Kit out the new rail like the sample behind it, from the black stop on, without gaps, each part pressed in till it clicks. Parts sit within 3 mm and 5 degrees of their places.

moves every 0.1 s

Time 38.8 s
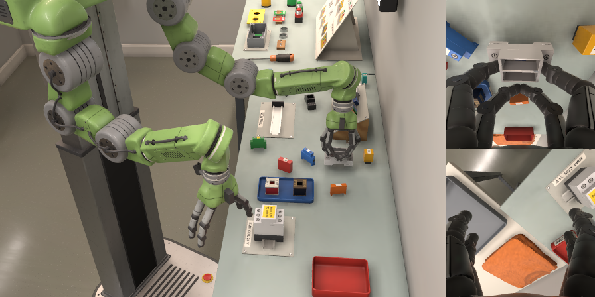C538 R484741485500600500579500561126t518426647i518574647m482574647r482426647e422703525 L573771585497597475599500488045t518530646i518469646m482495646r482504646e499718615

L489470522508475500500
L487477528510467501500
L485487534510461502500
L485495538509458504500
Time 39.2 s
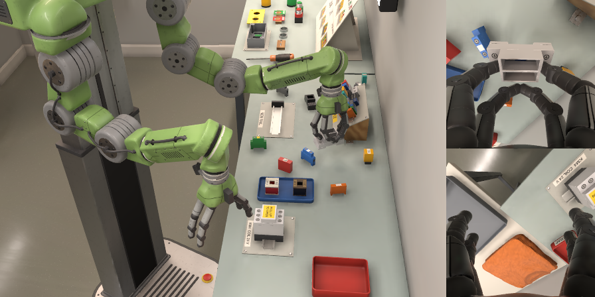C538 R484741485500600500579500561126t518426647i518574647m482574647r482426647e422703525 L568764598505599489593500536045t518530646i518469646m482495646r482504646e492718617

L484500540508457505500
L484500542506456505500
L483500543504456504500
L482500544503456504500
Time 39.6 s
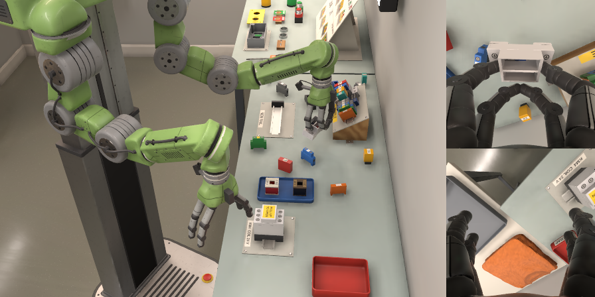C538 R484741485500600500579500561126t518426647i518574647m482574647r482426647e422703525 L562764616502600498554500584045t518530646i518469646m482495646r482504646e485717621

L481500545502456503500e487500512
L480500546501456501500e486502512
L479499545501456500500
L478499545501456499500
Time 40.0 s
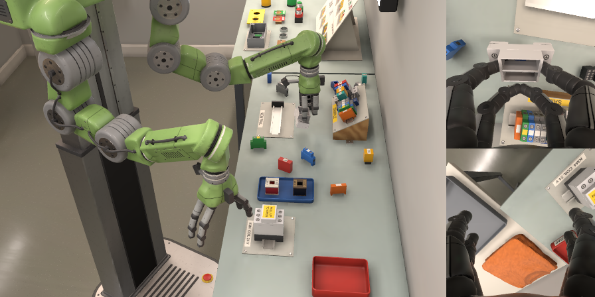C538 R484741485500600500579500561126t518426647i518574647m482574647r482426647e422703525 L553764635501600500493500600045t518530646i518469646m482495646r482504646e478717627

L476499545501456497500
L475498544502457496500
L474498543504457495500
L474498542505457494500
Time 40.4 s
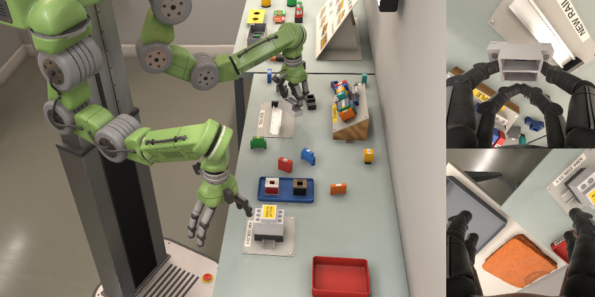C538 R484741485500600500579500561126t518426647i518574647m482574647r482426647e422703525 L544764654506600506435500576045t518530646i518469646m482495646r482504646e469718629

L473499540507457494500
L474501538509459494500
L477507532509464495500
L481512526509470497500e490509497
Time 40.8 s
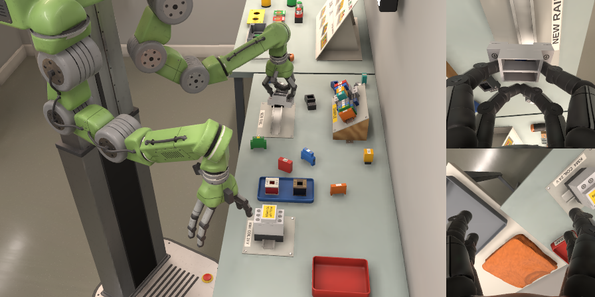C538 R484741485500600500579500561126t518426647i518574647m482574647r482426647e422703525 L534766669507598521404501529045t518530646i518469646m482495646r482504646e460719628

L487512517507480499500
L492509510504489500500
L496504504502495500500
L497502502501497500500
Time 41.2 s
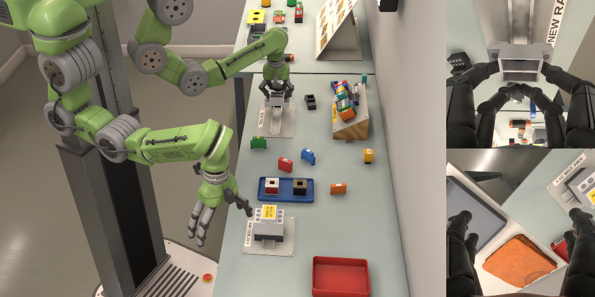C538 R484741485500600500579500561126t518426647i518574647m482574647r482426647e422703525 L531769673504596527401500514045t518530646i518469646m482495646r482504646e458722627

hold
hold
hold
L500503501
L501507502
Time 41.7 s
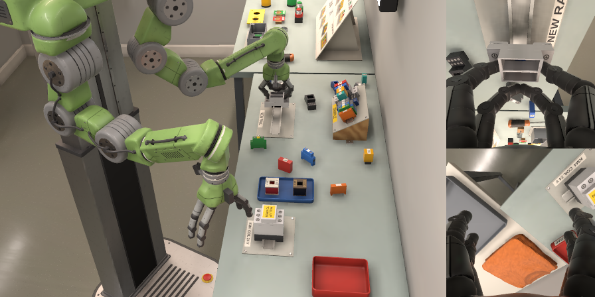C538 R484741485500600500579500561126t518426647i518574647m482574647r482426647e422703525 L531770674504596527401500513045t518530646i518469646m482495646r482504646e458722627

L501510504
L500509505
L499509504
L499508502
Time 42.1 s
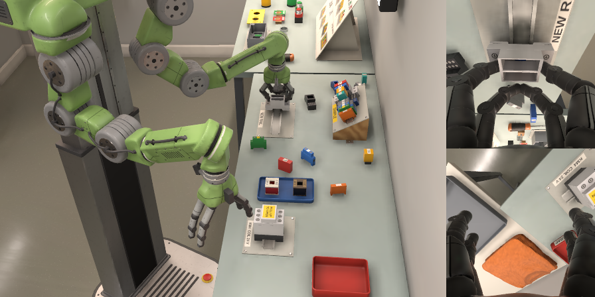C538 R484741485500600500579500561126t518426647i518574647m482574647r482426647e422703525 L532774675503596527401500513045t518530646i518469646m482495646r482504646e459723628

L498508500
L498509499
L498510499
L498510499
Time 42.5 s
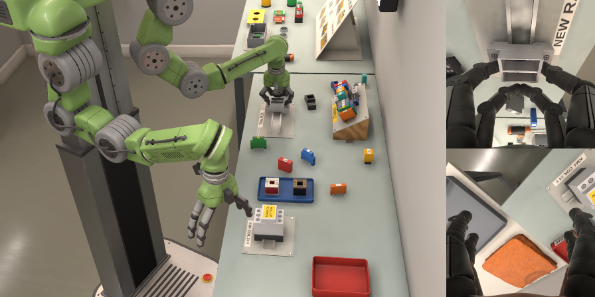C538 R484741485500600500579500561126t518426647i518574647m482574647r482426647e422703525 L531777675504596527401500513045t518530646i518469646m482495646r482504646e459724628

L497514499
L496517499
L497518499
L497516499
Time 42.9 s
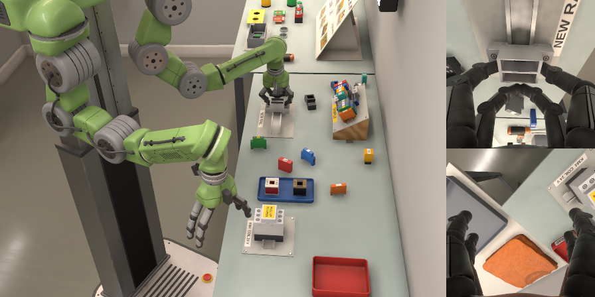C538 R483741484500600500579500561126t518426647i518574647m482574647r482426647e423703525 L531778675505596527401501513045t518529645i518468645m482495646r482504646e459724628

L498512499
L498507500
L499503500
L500499501501501501500
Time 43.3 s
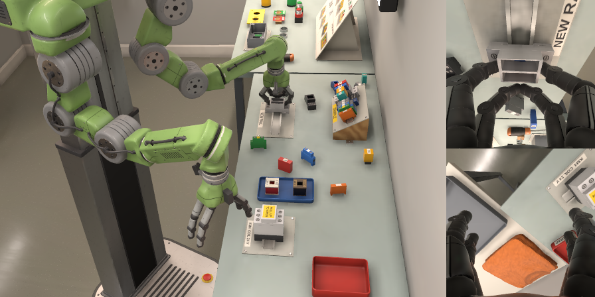C538 R484741485500600500579500561126t518426647i518574647m482574647r482426647e423703525 L531777675504596526401501513045t518529645i518468646m482495646r482504646e459724628

hold
hold
Lt500490497i500524493
Lt500519499i500486500
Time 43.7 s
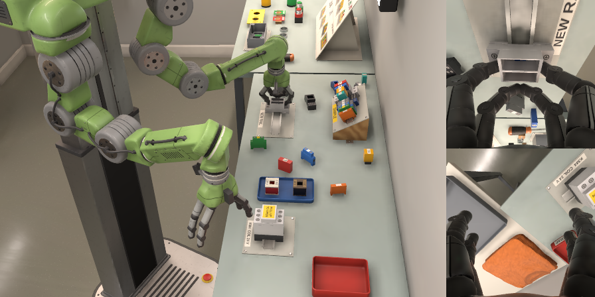C538 R484741485500600500579500561126t518426647i518574647m482574647r482426647e422703525 L531777675504596527401500514045t518530645i518468646m482495646r482504646e459724628

Lt500524499i500485501
Lt500525499i500483501
Lt500506500i500483500
Lt500491501i500485499
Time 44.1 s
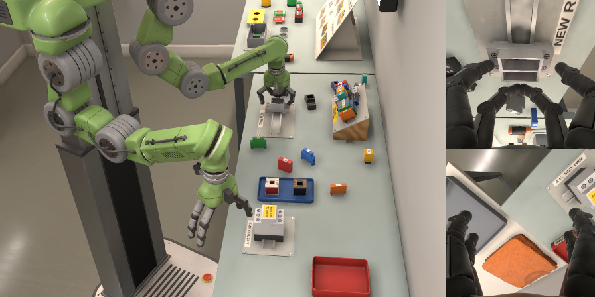C538 R484741485500600500579500561126t518426647i518574647m482574647r482426647e422703525 L531777675504596527401500514084t518554645i518454647m482495646r482504646e459724628

Lt500487501i500497499
Lt500491501i500507500
Li500511501
L499499500t500499501i500509501
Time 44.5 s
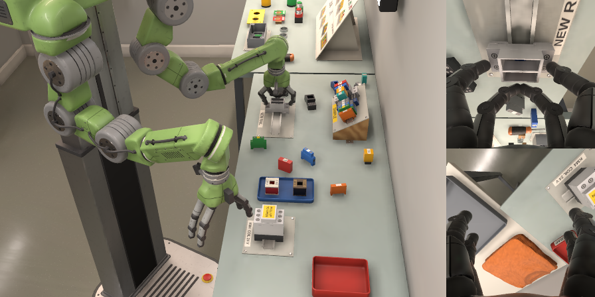C538 R484741485500600500579500561126t518426647i518574647m482574647r482426647e422703525 L532777675504596527401500514072t518541646i518453646m482495646r482504646e459724628

hold
Li500503500
L499498500i500504500
L499494499i500506500
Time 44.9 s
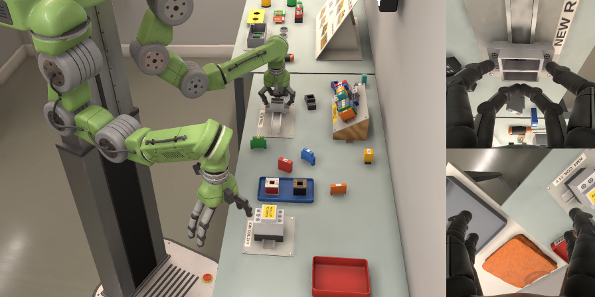C538 R484741485500600500579500561126t518426647i518574647m482574647r482426647e422703525 L532777675504596527401500514067t518541647i518458647m482495646r482504646e459724628

L500488496i500508499
L504478487499502500500i500503500
L507472475499504500500i500498500
L511476461498506500500
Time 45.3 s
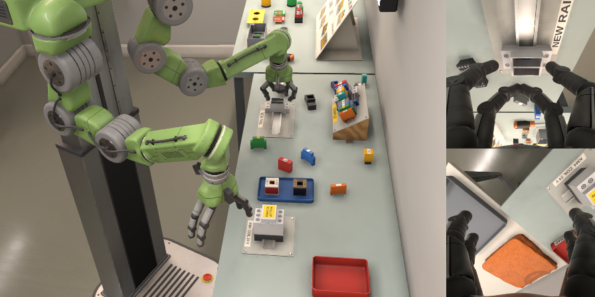C538 R484741485500600500579500561126t518426647i518574647m482574647r482426647e422703525 L534768668505596526402500518063t518541647i518462647m482495646r482504646e459721627

L513484450497508501500
L513492442497510501500i500498500
L510498437497510501500
L507501435496510501500
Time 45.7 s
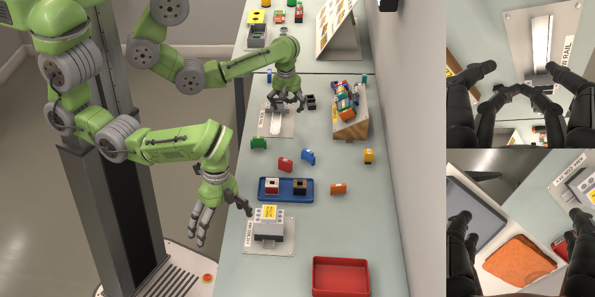C538 R484741485500600500579500561126t518426647i518574647m482574647r482426647e422703525 L539765643507597523405500531066t518541647i518459647m482495646r482504646e459718625

L504501434496511501500
L500503433496511501500
L496505434496511501500
L492507435496511502500
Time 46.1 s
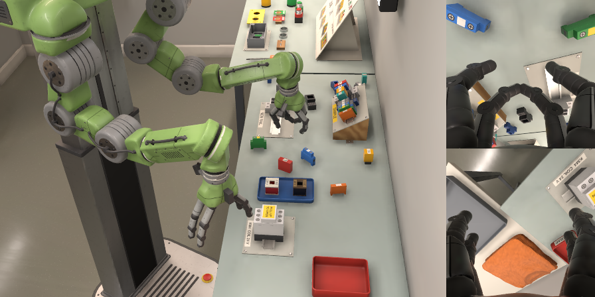C538 R484741485500600500579500561126t518426647i518574647m482574647r482426647e422703525 L539767616508598517411500545066t518541647i518459647m482495646r482504646e459717623

L489509437496510502500
L488509444496509501500
L488508454497508501500
L490506468498505501500
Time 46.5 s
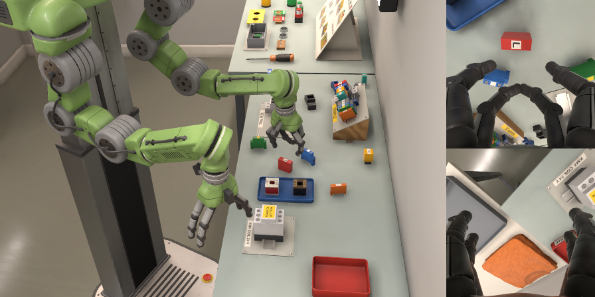C538 R484741485500600500579500561126t518426647i518574647m482574647r482426647e422703525 L534770594508599513417500556066t518541647i518459647m482495646r482504646e460716620

L493503481498503501500
L496501491
hold
hold
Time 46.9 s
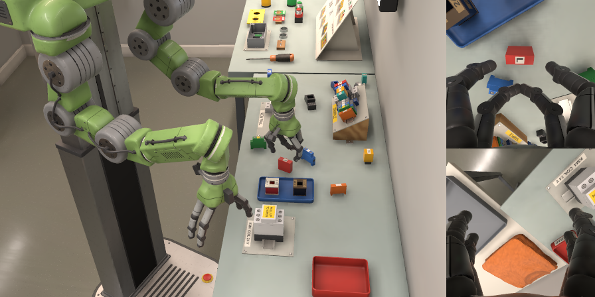C538 R484741485500600500579500561126t518426647i518574647m482574647r482426647e422703525 L533771590508599512418500557066t518541647i518459647m482495646r482504646e460716619

hold
L500504501t500495500i500505500m500500501r500500501
L501508501m500499501r500501501
L501513501t500495500i500505500m500499501
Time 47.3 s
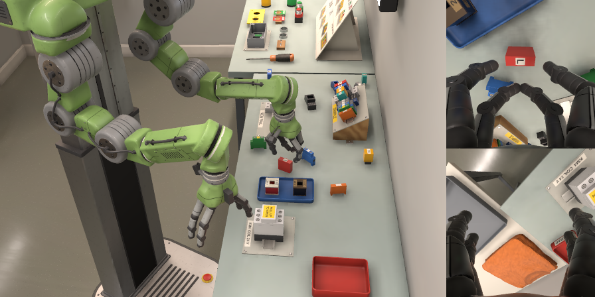C538 R484741485500600500579500561126t518426647i518574647m482574647r482426647e422703525 L534773591508599512418500557058t518537647i518463647m482493647r482507647e460717619

L500515501t500495500i500505500
L500513501t500495500i500505500
L499509500t500495500i500505500
Lt500495500i500505500
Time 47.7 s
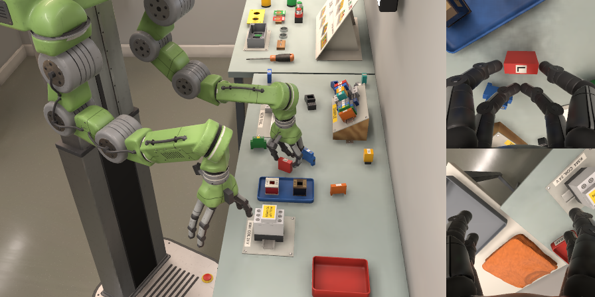C538 R484741485500600500579500561126t518426647i518574647m482574647r482426647e422703525 L534778591508599512418500557048t518531647i518468647m482493647r482507647e461719619

L499501501t500495500i500505500m500502499
Lt500495500i500505500
Lt500495500i500505500r500498499
Lt500494499i500509498m500509496r500490496
Lt500482494i500527491m500525485r500474485
Lt500471487i500541480m500538472r500462472
